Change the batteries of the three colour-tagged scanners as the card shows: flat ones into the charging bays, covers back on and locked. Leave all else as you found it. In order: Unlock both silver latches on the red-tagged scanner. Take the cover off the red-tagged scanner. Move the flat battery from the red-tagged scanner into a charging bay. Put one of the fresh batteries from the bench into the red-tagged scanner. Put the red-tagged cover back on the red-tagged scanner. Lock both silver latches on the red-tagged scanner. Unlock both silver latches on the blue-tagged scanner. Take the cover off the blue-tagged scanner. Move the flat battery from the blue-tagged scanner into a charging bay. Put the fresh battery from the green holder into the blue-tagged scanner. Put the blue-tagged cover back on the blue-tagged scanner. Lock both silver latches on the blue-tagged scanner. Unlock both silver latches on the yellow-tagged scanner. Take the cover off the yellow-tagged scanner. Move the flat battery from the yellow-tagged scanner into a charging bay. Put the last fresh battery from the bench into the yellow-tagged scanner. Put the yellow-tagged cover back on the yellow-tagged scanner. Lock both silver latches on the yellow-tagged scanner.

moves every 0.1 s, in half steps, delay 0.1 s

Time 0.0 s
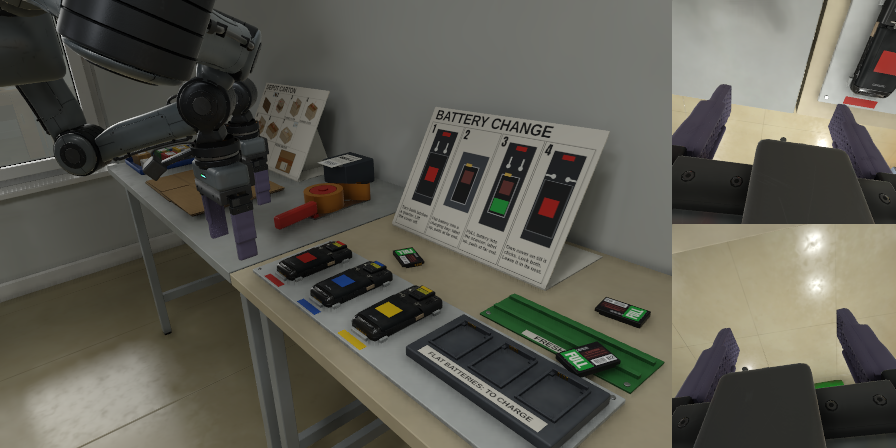C523 R451579420500600500557500418094e459496350 L445589502500600500557500418094e358557509

hold
R500496500 L500496500
R500488500e500488500 L500488500e500488500
R500474500e500474500 L500474500e500472500
R502464500e500462500 L500464500e500462500
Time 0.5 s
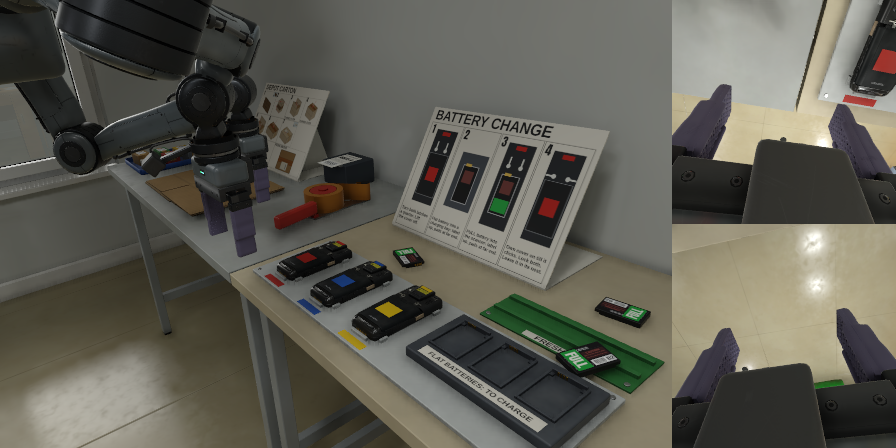C523 R451577420500600500557500418094e459495350 L445587502500600500557500418094e358556509

R500454500e500458500 L500456500e502460500
R500448500e502456500 L500448500e504458500
R500454500e500456500 L500452500e502458500
R500460500e500458500 L500460500e500458500
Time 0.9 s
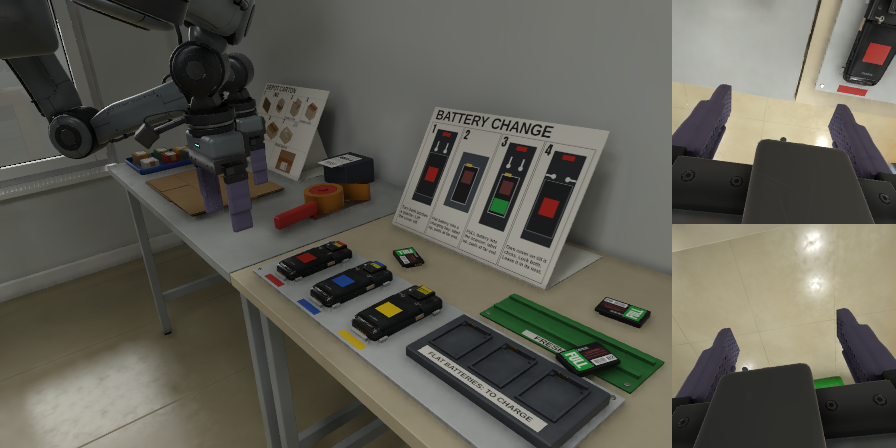C523 R451566420500600500557500418094e460486350 L445576502500600500557500418094e358547509

R500462500e500460500 L500462500e500458500
R500460500e500460500 L500460500e500458500
R500458500e500458500 L500458500e500458500
R500456500e500458500 L500456500e500458500
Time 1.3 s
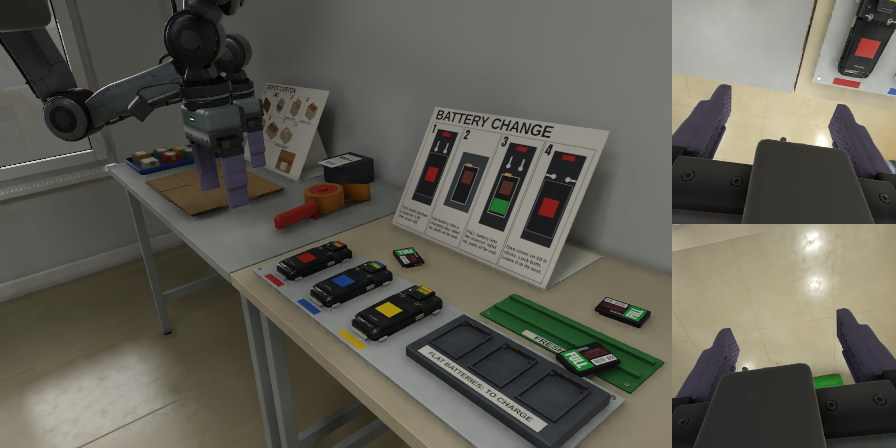C523 R451557420500600500557500418094e460476350 L445568502500600500557500418094e358538509

R500458500e500458500 L500458500e500458500
R500458500e500458500 L500458500e500458500
R500458500e500458500 L500460500e500458500
R500460500e500458500 L500460500e500458500
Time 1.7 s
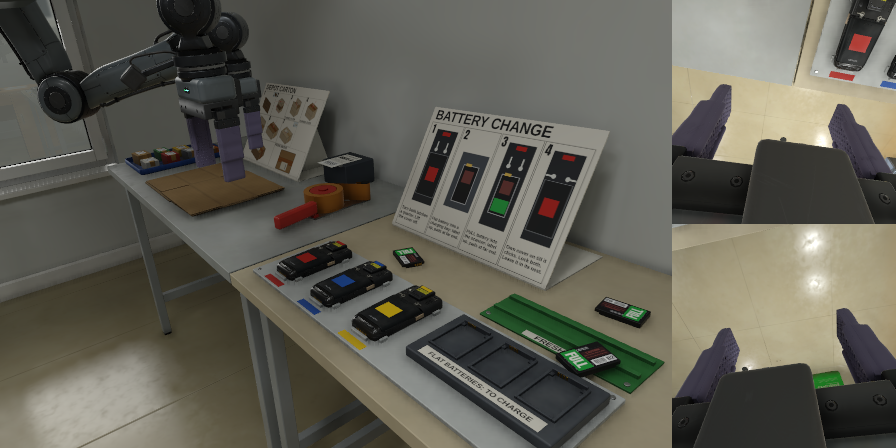C523 R451548420500600500557500418094e460467350 L445558502500600500557500418094e358529509

R500460500e500458500 L500458500e500458500
R500462500e500460500 L500462500e498460500
R500472500e498466500 L500474500e496462500
R500486500e498480500 L498488500e496476500
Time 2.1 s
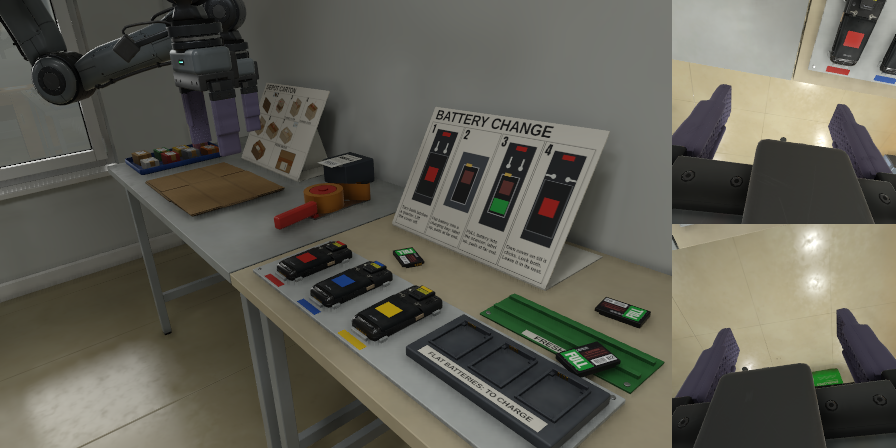C523 R451539420500600500557500418094e460458350 L445550502500600500557500418094e358520509

hold
L500498500
hold
hold
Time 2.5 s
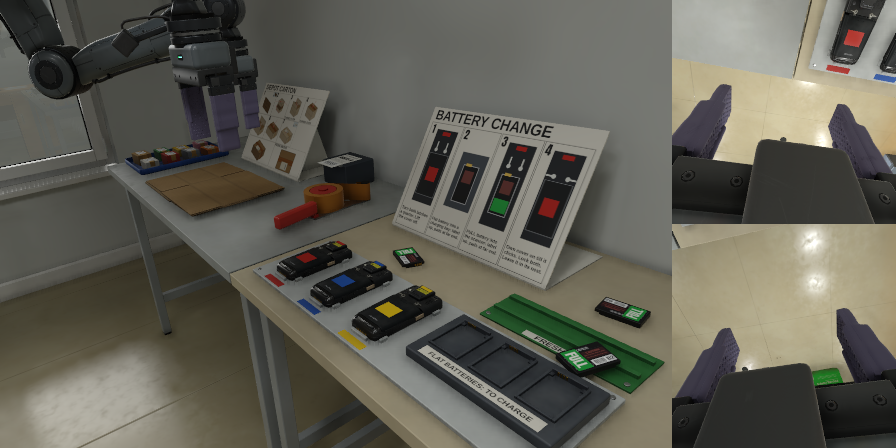C523 R451539420500600500557500418094e459455350 L445549502500600500557500418094e357517509

hold
R494508505 L492506499
R489524511500498500500 L481518494500498500500
R472556525500496500500e509546527 L457542486500496500500
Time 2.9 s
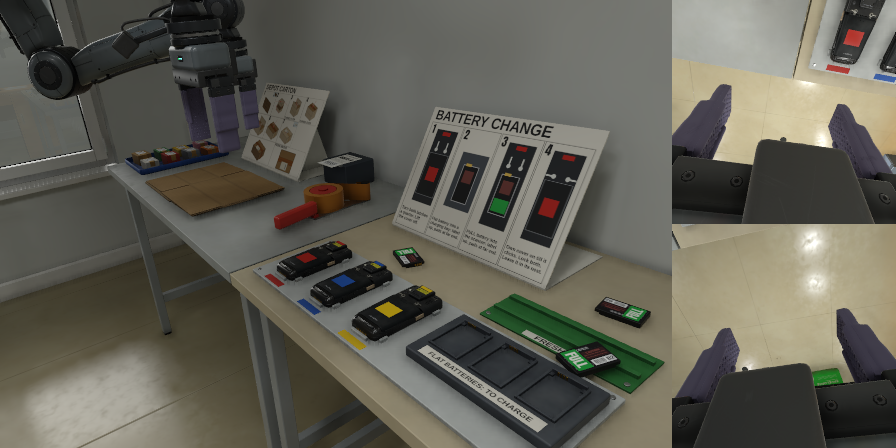C523 R450541421500600500558500418094e459459351 L443551502500600500558500418094e355517509

R457584536500494500500e516558545 L434562478500494500500
R448604545500492500500e509578553 L413578474500492500500
R444612549500490500500e491592553 L407584472500492500500
R442606549500490500500 L405580471500490500500
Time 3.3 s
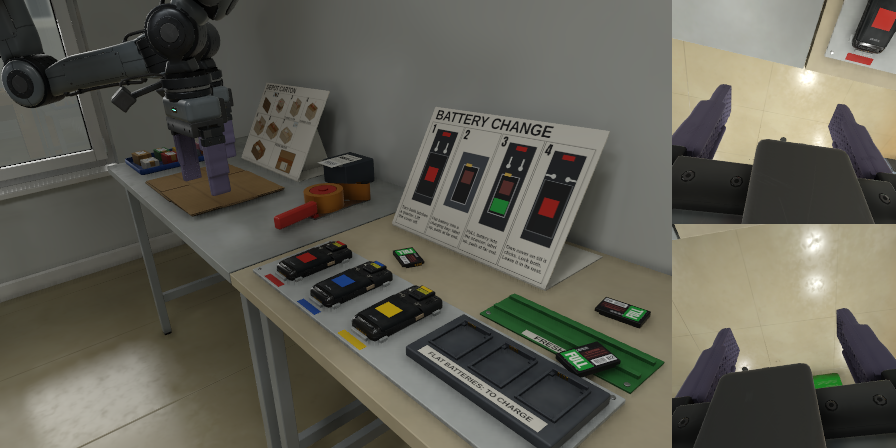C523 R441559429500600500562500421094e461470359 L428564497500600500561500421094e342520510

R442594549500492500500 L407570470500490500500
R442564549502492500500 L407548470500492500500
R442534549502492500500 L407526468500492500500
R444512551500492500500 L407510468498492500500
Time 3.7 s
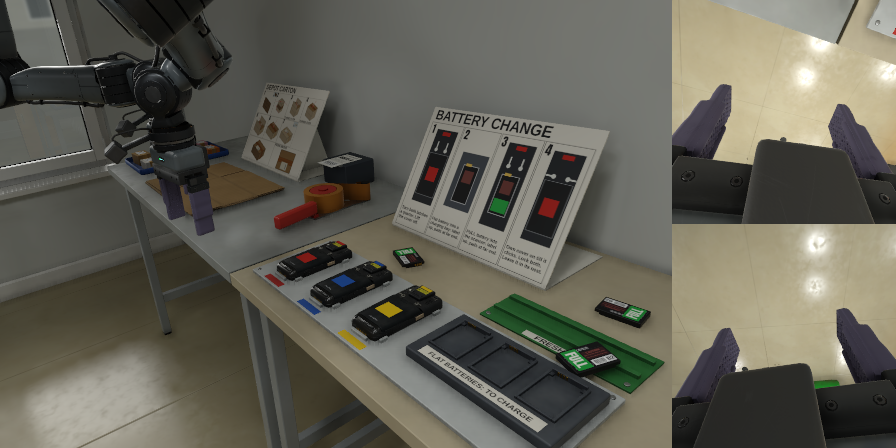C523 R428577440500600500567500426094e456488370 L407577491500600501567501425094e323520515

R442502551500490500500e495546575 L409502470498490500500
R448498549500492500500e509530581 L413500474500492500500
R455498540500494500500e515518579 L426500477500494500500
R470500527500494500500e511508559 L450500484500494500500
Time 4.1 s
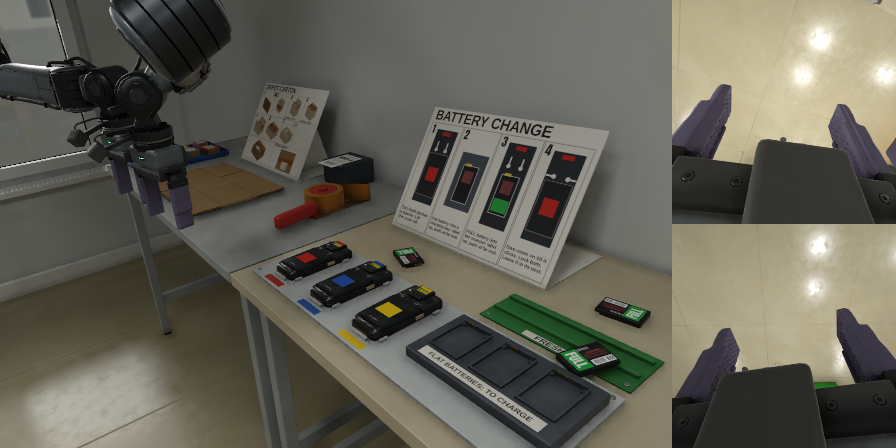C523 R417578451500600500571500430094e455498386 L388578485500600500571500430094e308516524

R485500513e507502535 L473500490
R496498504e503500516 L491500495
R498500502500500500500e502500504
R498500500
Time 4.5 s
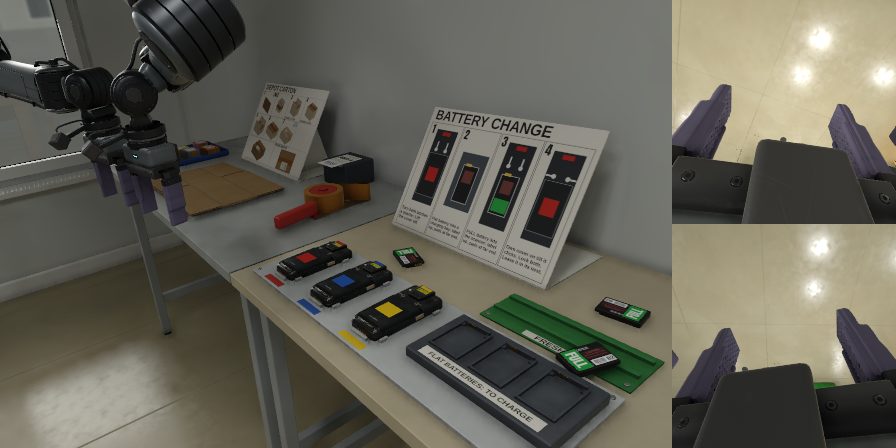C523 R413578454500600500573500431094e457499394 L382578483500600500573500431094e305514529

hold
hold
B505497498
B514491495
B524485491
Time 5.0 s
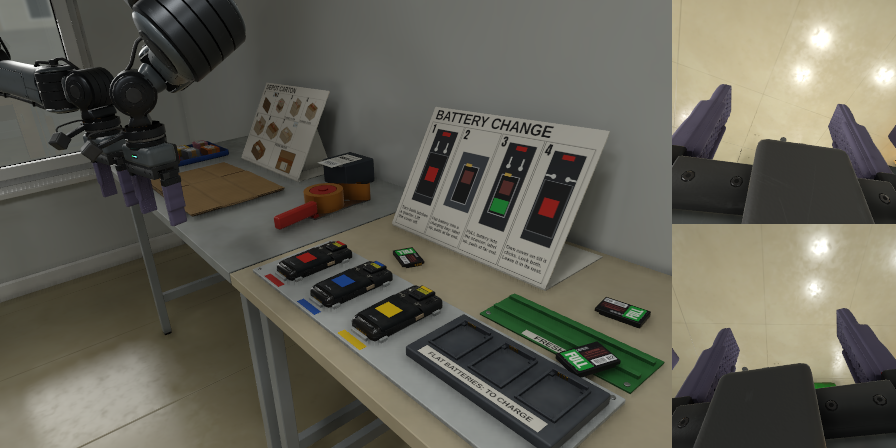C523 R413578454500600500573500431094e457499395 L383578483500600500573500431094e306514529

B532480488
B539475485
B546470483
B550467481
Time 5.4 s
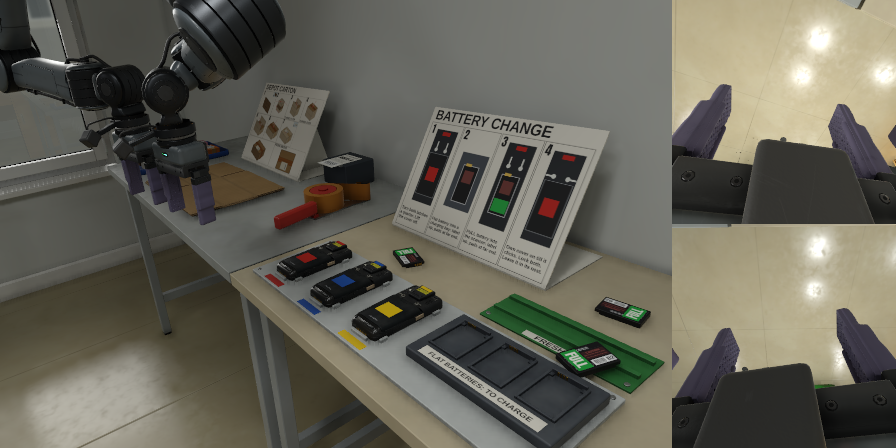C523 R432578452500600500570500428094e476499390 L403578483500600500570500428094e332514532

B553465479
B554465479
B554465479
B552466480
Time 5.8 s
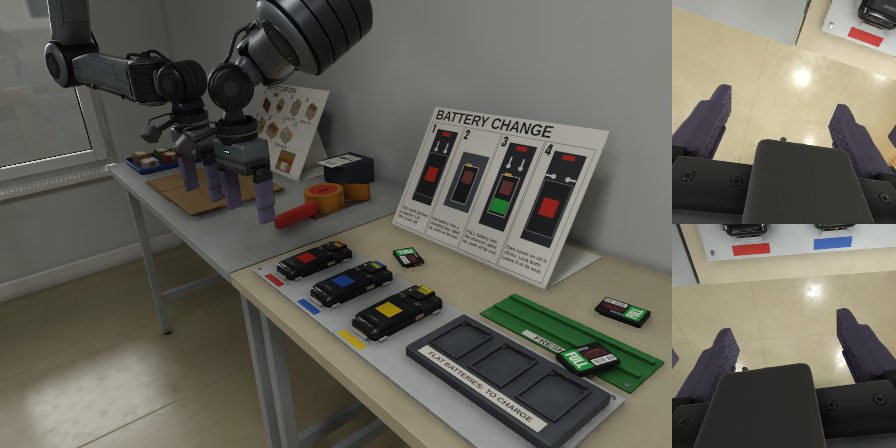C523 R457578448500600500566500425094e494499385 L429578481500600500566500424094e357514534

B548469482
B543473484
B536477486
B528482489
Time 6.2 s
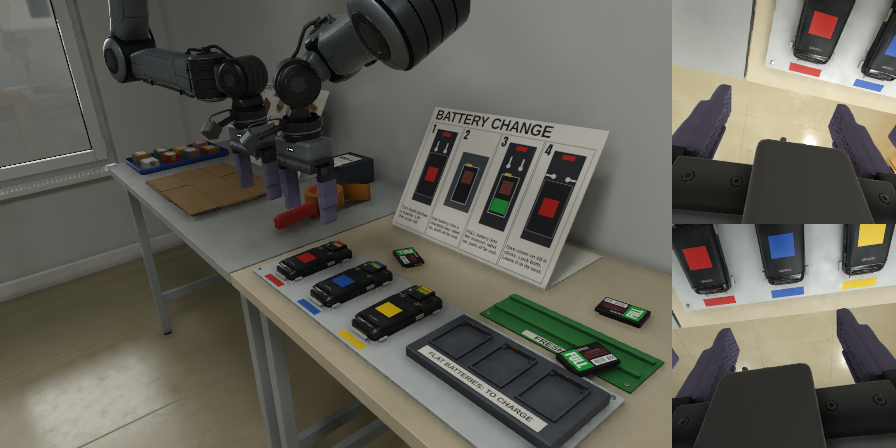C523 R482578444500600500561500421094e516499378 L456578477500600500561500421094e387514534

B519488493
B509494496
hold
hold
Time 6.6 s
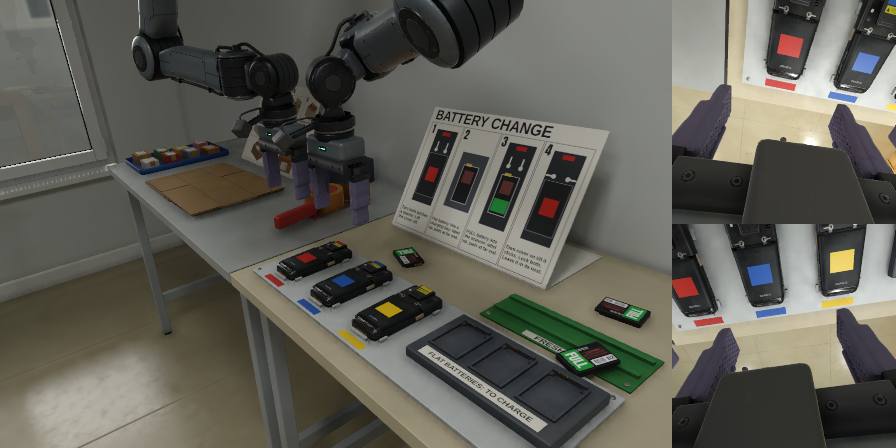C523 R493578441500600500559500420094e524499375 L468578475500600500559500419094e400514534

hold
hold
hold
hold
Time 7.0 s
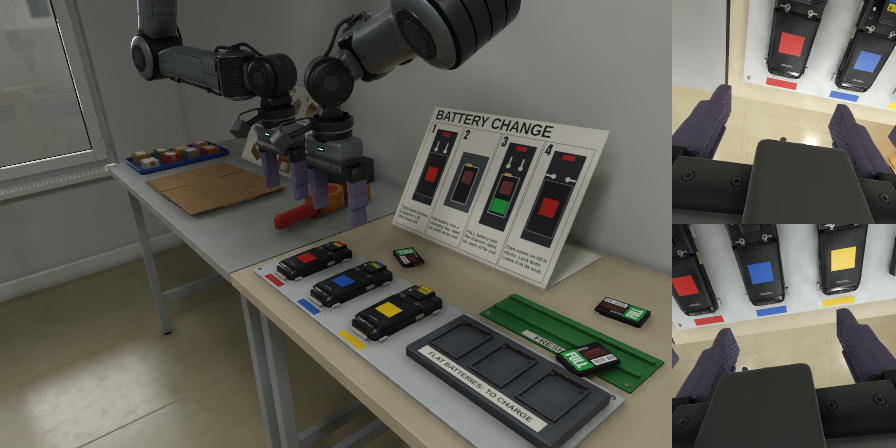C523 R492578441500600500559500420094e524499375 L467578475500600500559500419094e399514534

R500498500 L500498500
R500490500e500490500 L500490500e500490500
R500478500e500478500 L500478500e500478500
R500474500e500472500 L500474500e500472500
R500482500e500480500 L500482500e500480500
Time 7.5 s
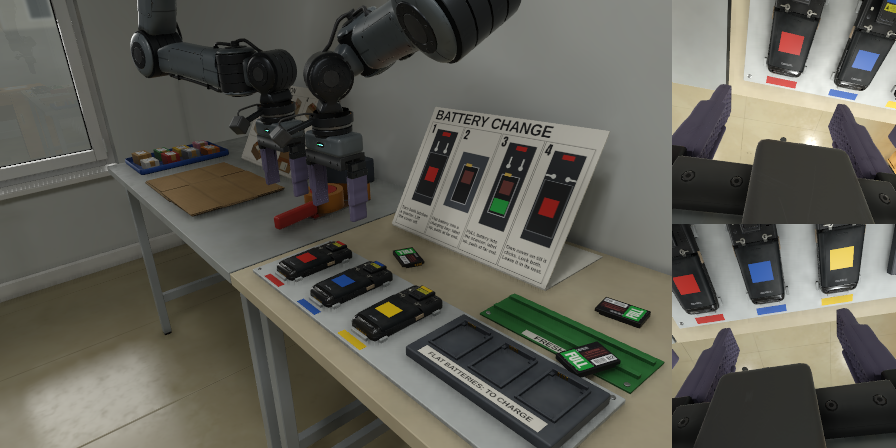C523 R492574441500600500559500420094e524495375 L467575475500600500559500419094e399510534

L500494500
hold
hold
hold
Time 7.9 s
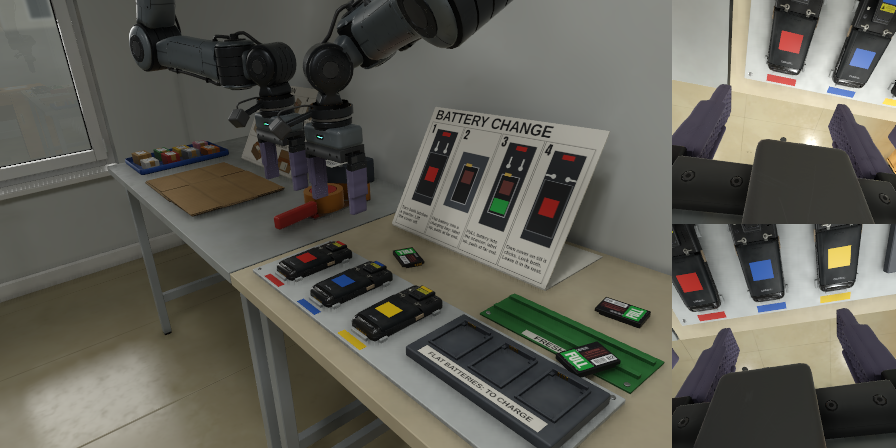C523 R492573441500600500559500420094e524494375 L467573475500600500559500419094e399509534

R503506506502496502460 L502506502498500502460
R505516516508488503460 L506516501496500504460
R511532533517474509460e512480477 L512536503493500509460
R520548548523460512500e520476482 L519556506489502513500
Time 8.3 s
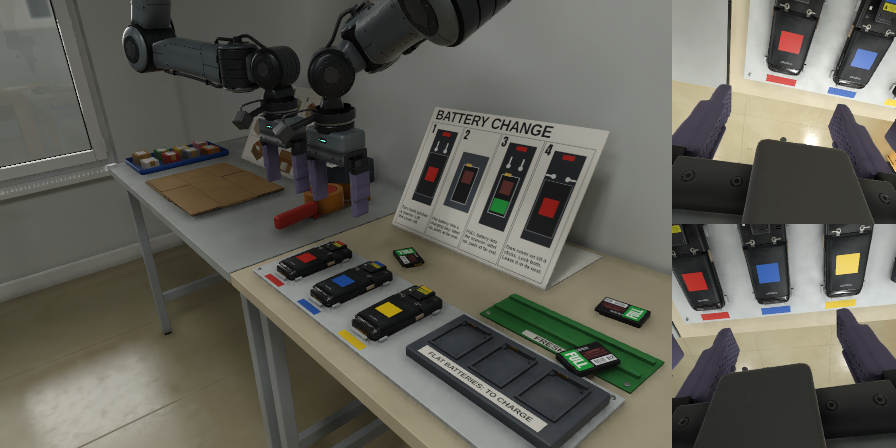C523 R493576443497600504565504424094e524494373 L468576476498600498559500419091e397509530

R528560566532448517460e518482498 L521572510488502519462
R529568574534440523460 L523580514486502521500
R531570577535436527460 L525582514484502522500
R529570574531436531460 L525578514484502522500
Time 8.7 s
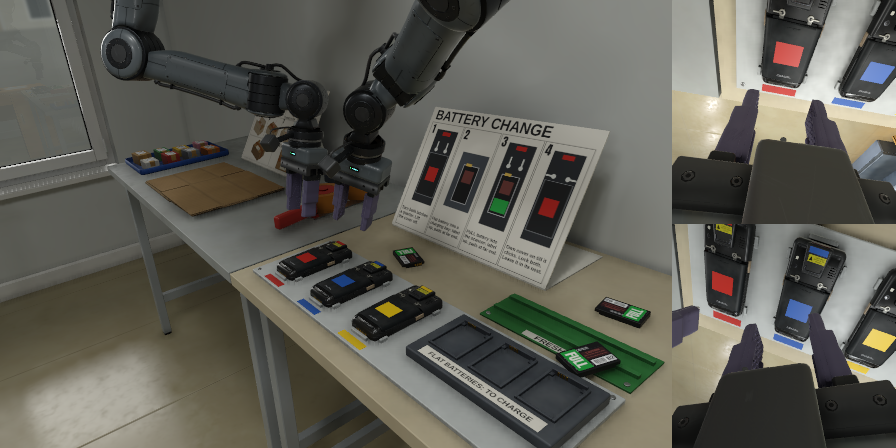C523 R499592460474594522588532465031e529492378 L474595478480597486558500418046e400512501

R522560562523442530469 L523568512488500519500
R519546551516452525500 L519556510489500515500
R514540541512460521500 L515546509491500513500
R511530527507472515500 L511534505493502509500
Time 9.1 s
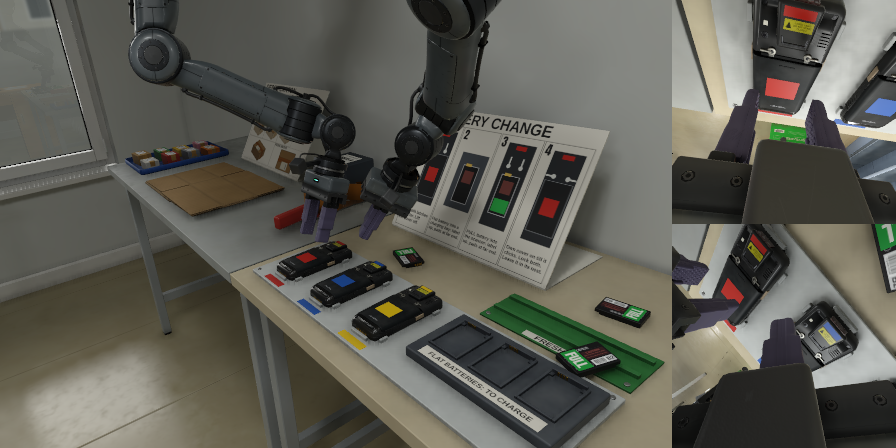C523 R503603471448583519585552505000e530494404 L478608480467592477557500418046e417513494

R508516517503482510500 L508520503496502504500
R505508506 L504510500498500502500
R502502502500498500500
R500502498500500500500
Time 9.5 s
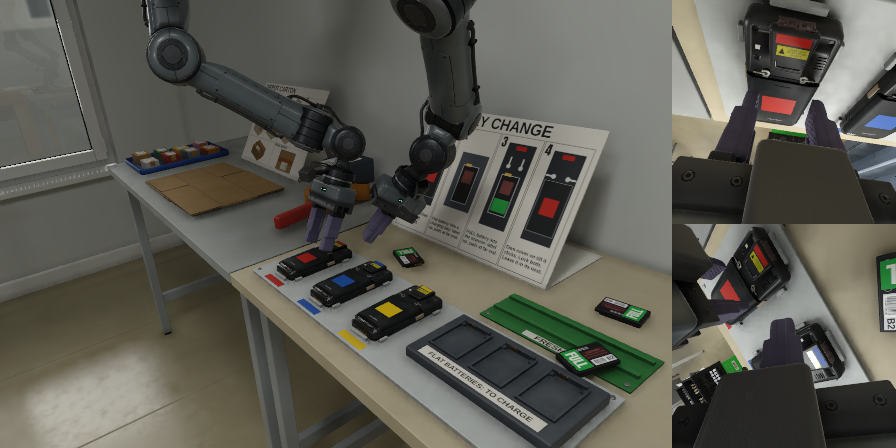C523 R504605474442580516582556513000e528494415 L479611481465590476557500418046e421514494

hold
hold
L496504504
L494508505
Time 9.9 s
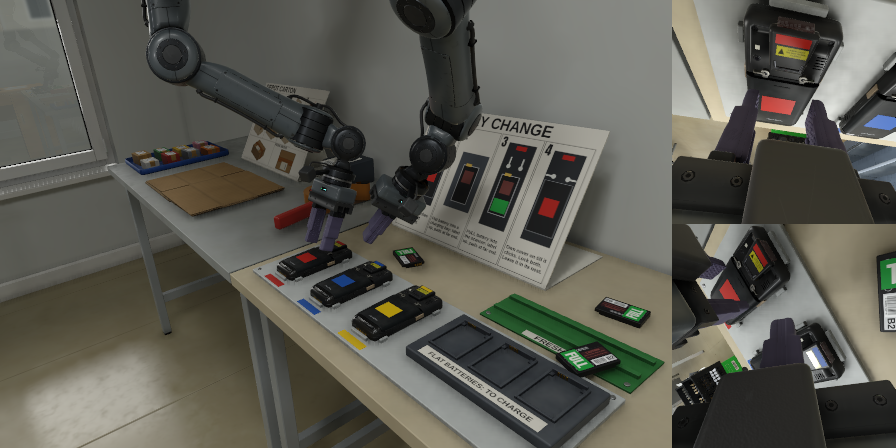C523 R504605473442580516582556513000e528494415 L479611481465591476557500418046e421514495

L496512504
L500514504
L504512504
L506510503
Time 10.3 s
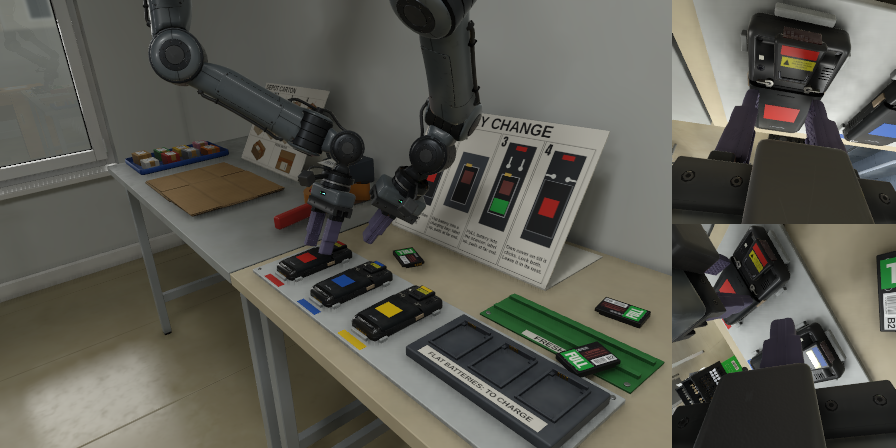C523 R504605473442580516582556513000e528494415 L478613482465591476557500418046e422514495

L509506505
L511502507
L511500507
L511500507
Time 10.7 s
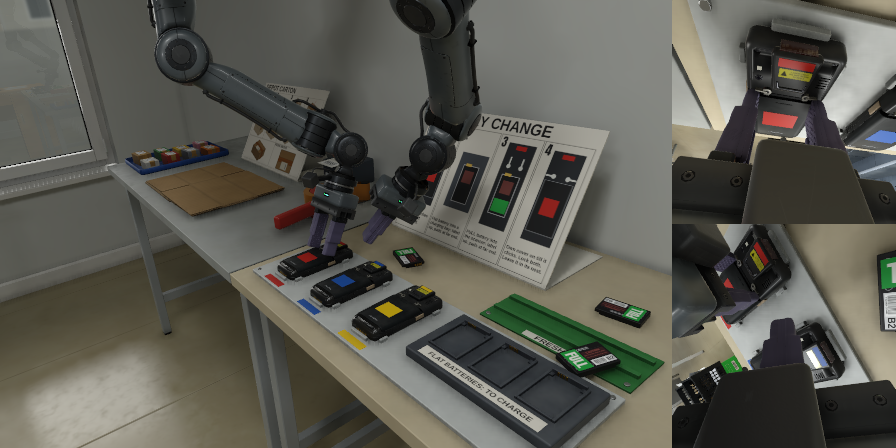C523 R504605473442580516582556513000e528494415 L480614483465590476557500418046e425514496

L509500507
L507500505
hold
hold
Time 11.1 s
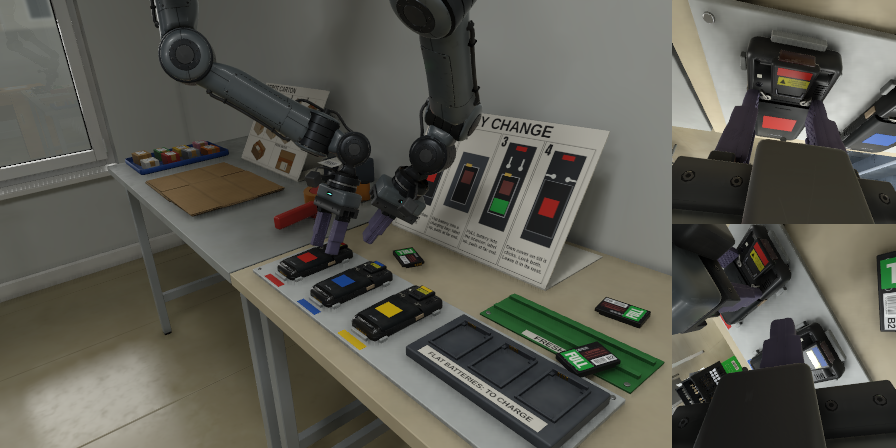C523 R504605473442580516582556513000e528494415 L482615484465591476557500418046e426514496

L500500500500500500491
hold
hold
hold
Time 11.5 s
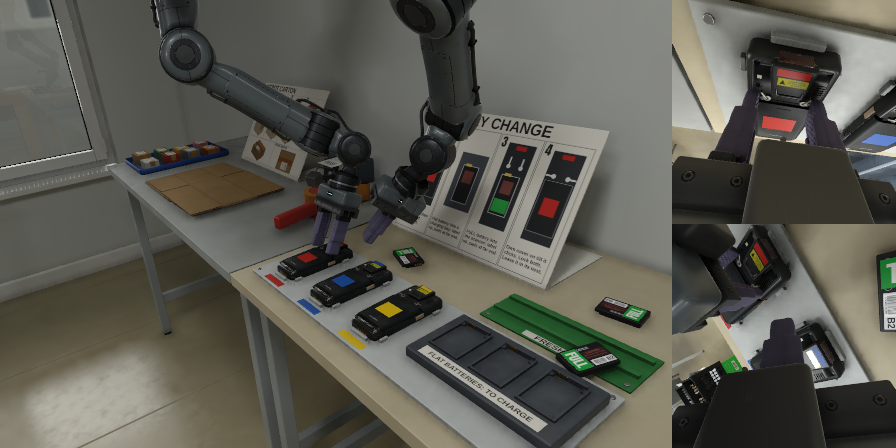C523 R504605473442580516582556513000e528494415 L482614484465591476557500418037e426514496

hold
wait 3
L496500498
hold
L498502500
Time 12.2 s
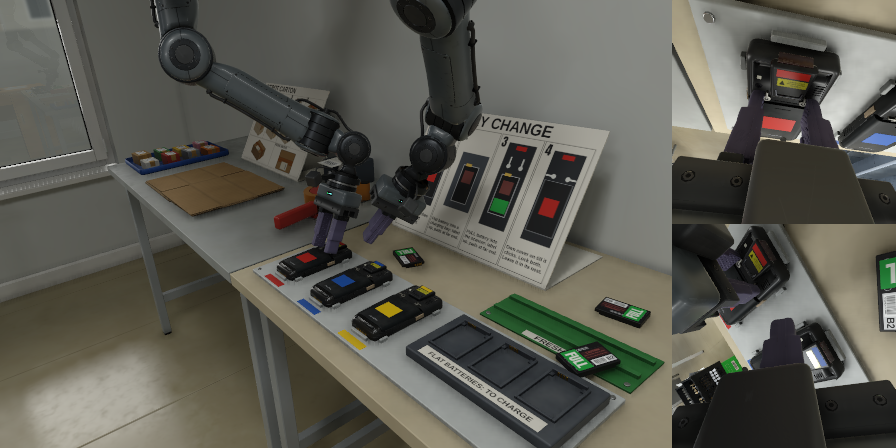C523 R504605473442580516582556513000e528494415 L481614484465591476557500418037e425514496

hold
hold
L500496500502500500540
L498490500502500500540
L496488498502500496540
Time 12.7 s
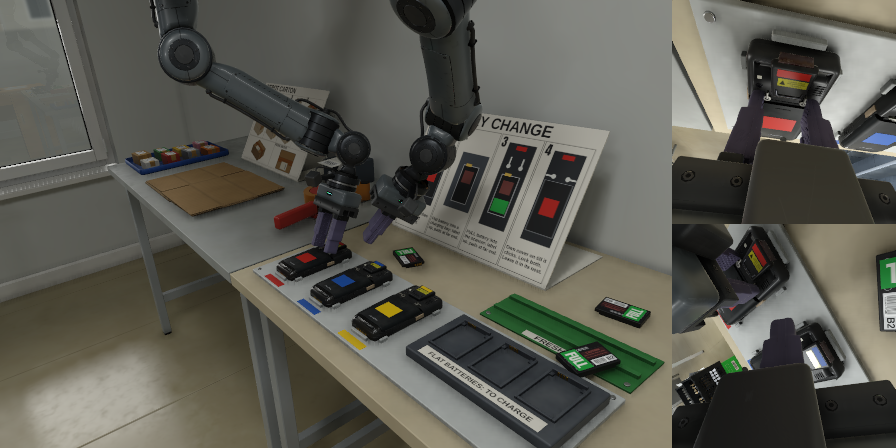C523 R504605473442580516582556513000e528494415 L481614484465591476557500418037e425514496

L491490495505500491540
R492502505 L483498488516500480531
R483506516 L472504482525500468500
R459512538 L464506477527500461500
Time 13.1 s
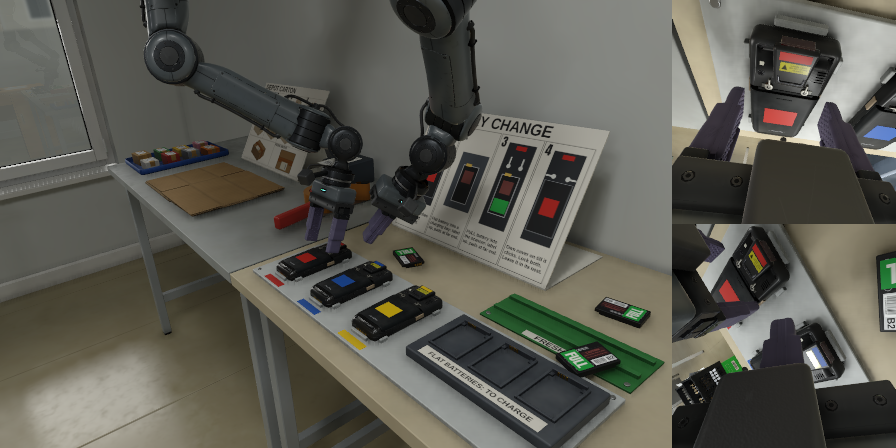C523 R504606474443580516582556513000e527495416 L479612482476596484557501418081e412514500

R439516556 L468506477525500464500
R432518565 L478504484518500474500
R435518560 L489502491509500485500
R456512544 L496500496
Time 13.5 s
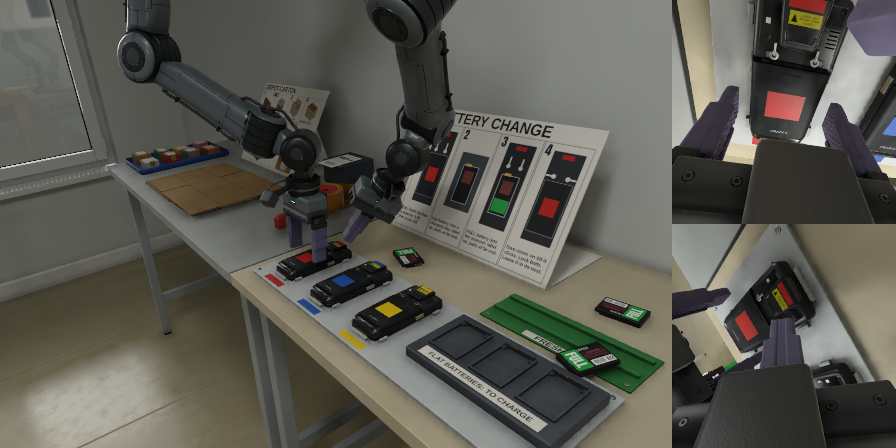C523 R491609486442580516582556513000e517498429 L473613478498600500557501418081e402513510

R478506522
R495502507
hold
R498500502
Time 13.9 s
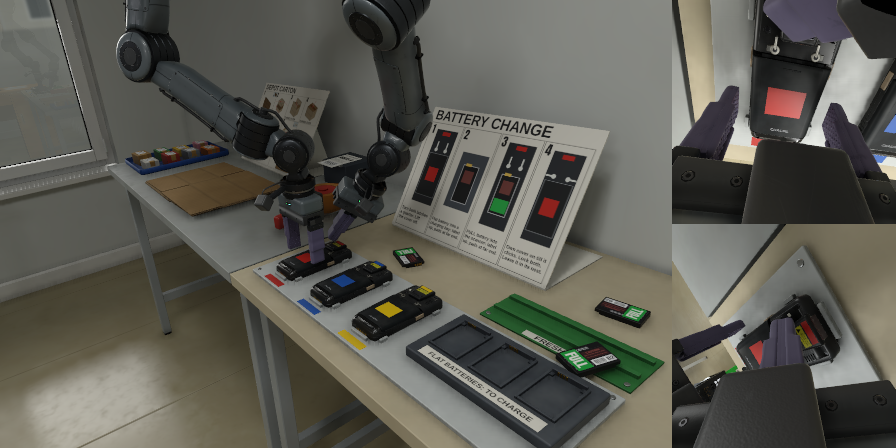C523 R486611491442580516582556513000e514498432 L473613477500600500557500418081e402513510

hold
hold
R500502500 L500502500
R500506500 L500506500
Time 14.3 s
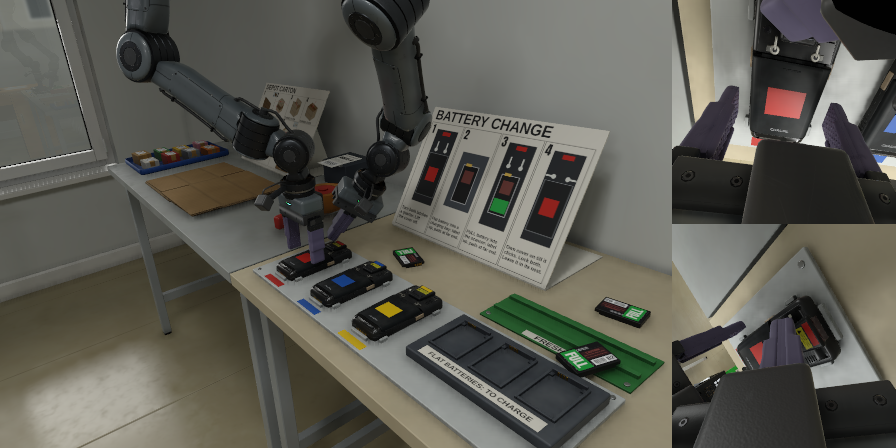C523 R486611491442580516582556513000e514498433 L472613477500600500557500418081e402513510

R500510500 L500512500
R500512500 L500518500
R500510500 L500514498
R498506500 L500508500
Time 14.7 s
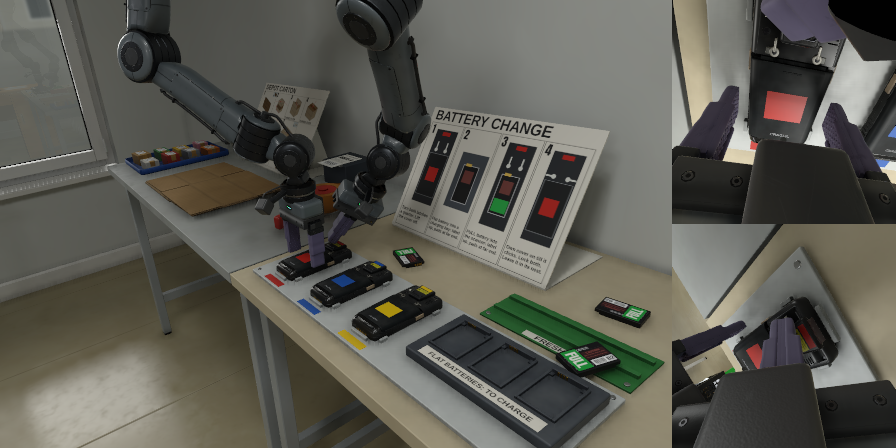C523 R486612491442580516582556513000e511498436 L472616477500600500557500418081e403513509

L500504500
hold
hold
L498500500500500500475
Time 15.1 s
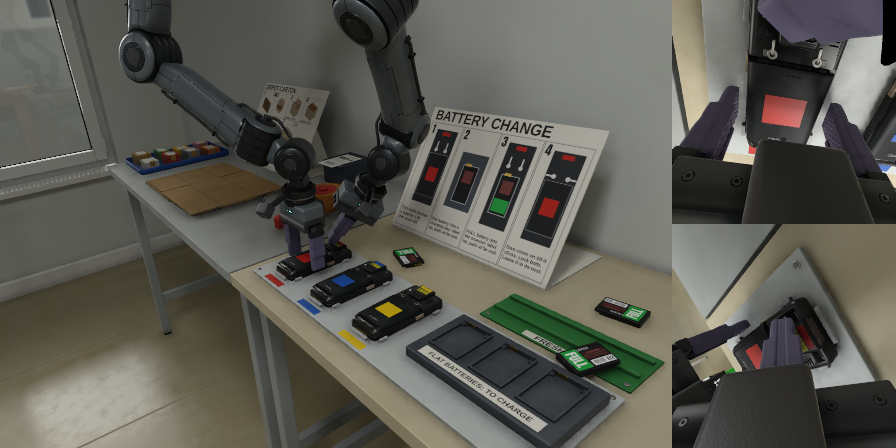C523 R486612491442580516581557513000e511498436 L472617477500600500557500418081e404513508

hold
hold
hold
hold
hold
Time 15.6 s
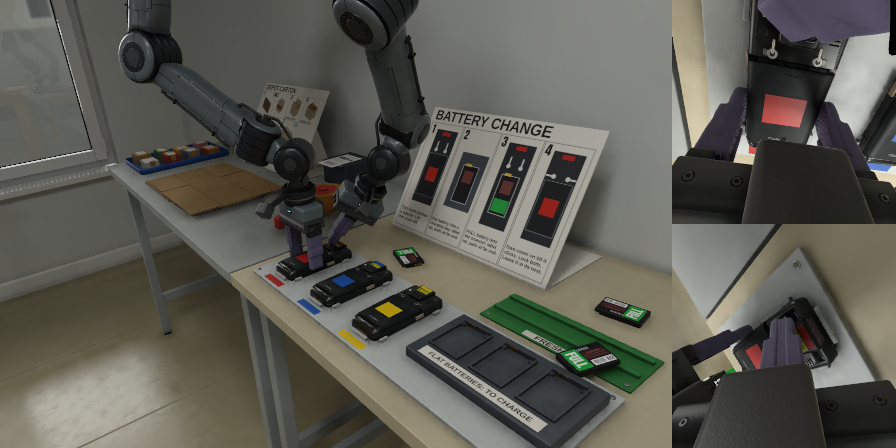C523 R486612491442580516581557513000e511498436 L472617477500600500557500418066e404513508

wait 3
L500498502
hold
hold
L500496502
L500494502
L500490500
L500488500
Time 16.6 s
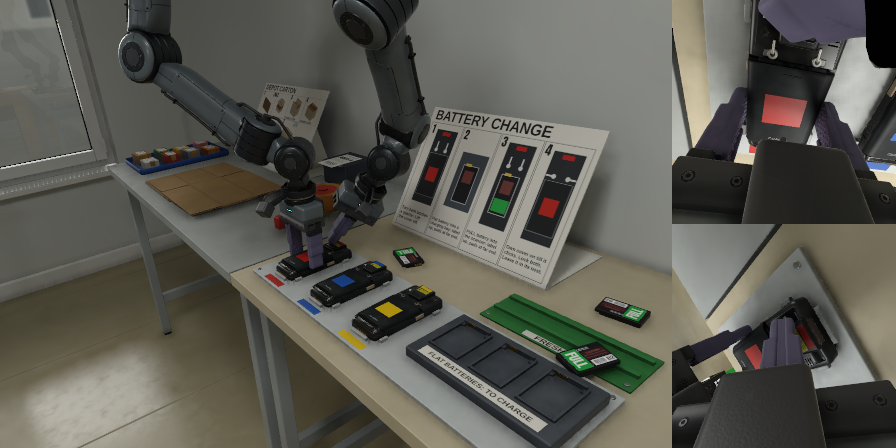C523 R486612491442580516581557513000e511498436 L472616477500600500557500418066e403513509

L498486500
L498484502
R498504500 L495482509
R496502498 L488484517
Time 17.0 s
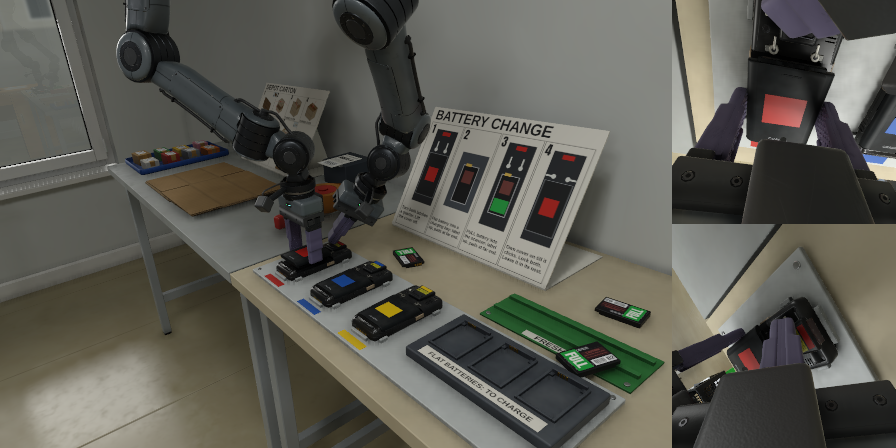C523 R486612491442580516582556513000e511498436 L473613478500600500557500418066e401513510

R492496497500504496500 L473486539
R489486495497512492500 L463486560
R489482491495528484500 L456492572e445480531
R489484487490542477540e511530380 L457496574
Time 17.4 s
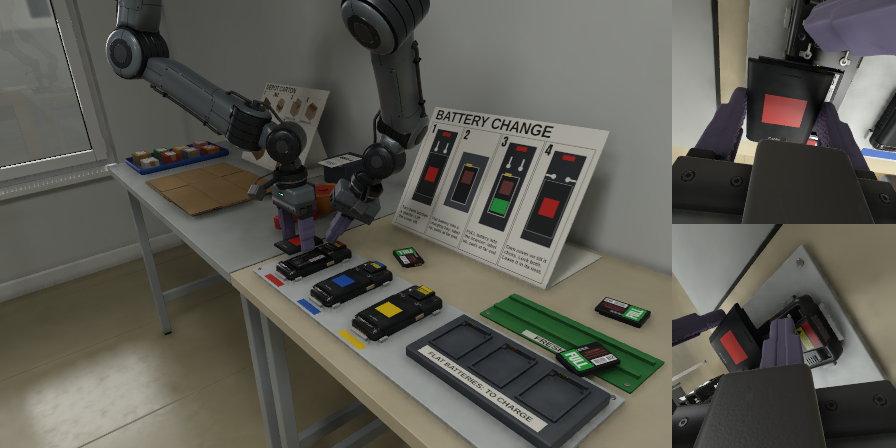C523 R484611491447583518585553506000e516501422 L466610488500600500557500418066e391509516

R482490480485554473540 L454498570
R476496476479562470540 L454500570
R473502470473568470540 L465502557
R471504469469568471540 L479500536
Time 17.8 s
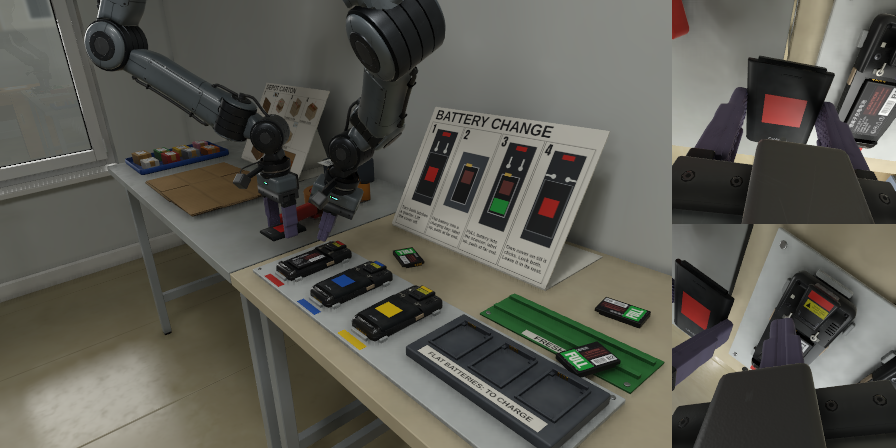C523 R481609486471593523589535469000e513506406 L458609502500600500557500418066e383506518

R473506466468562475540 L491500515
R471506469468556481529
R476504476475544488500
R485504485485526493500
